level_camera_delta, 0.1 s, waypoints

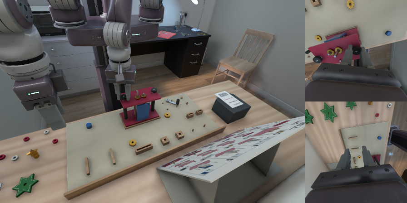R -216 262 232, 0 100 0, -46 0 89, 37. L -95 346 431, 0 100 1, -100 0 2, 25. Base. Camera 497, 3 65 76, 100 -5 0

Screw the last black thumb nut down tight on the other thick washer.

R501500500 L501499499499501500475 B500500500
